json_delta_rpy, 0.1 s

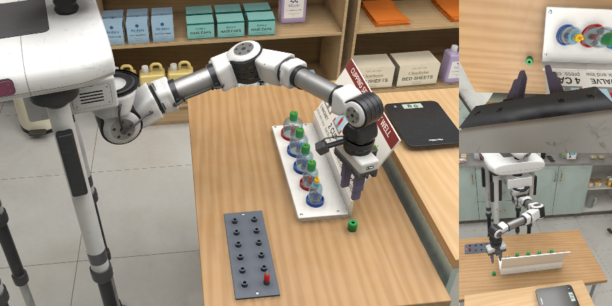R 729 -346 120, -1 0 -100, -5 100 0, 38. Base. Camera 163 -1193 991, 24 76 -61, 95 -31 -2

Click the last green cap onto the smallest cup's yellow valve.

{"arm": {"position": {"x": 1.3, "y": -5.9, "z": -16.1}, "rotation": {"roll": -0.2, "pitch": 0.0, "yaw": 1.3}}}
